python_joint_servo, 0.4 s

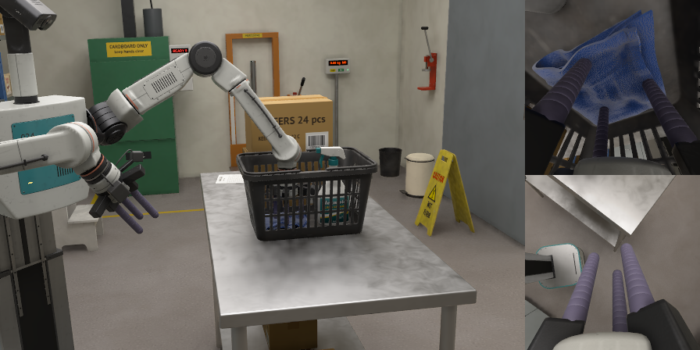R joints 95 54 93 113 88 72 -93, 574 -60 255, 12 59 -80, 74 49 47, 40. L joints 138 41 -24 91 -7 -41 9, 487 632 28, -1 0 -100, 49 -87 -1, 83. Torso joints 830. Camera 1529 -861 668, -59 77 -25, 80 60 -3
right.servo_j([1.655, 0.934, 1.629, 1.964, 1.542, 1.251, -1.622])
right.gripper.move(0.040)
left.servo_j([2.415, 0.709, -0.421, 1.583, -0.120, -0.724, 0.163])
left.gripper.move(0.083)
torso.move(0.830)

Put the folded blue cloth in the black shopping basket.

right.servo_j([1.656, 0.933, 1.629, 1.962, 1.542, 1.252, -1.622])
left.servo_j([2.412, 0.714, -0.420, 1.585, -0.123, -0.715, 0.157])
left.gripper.move(0.090)
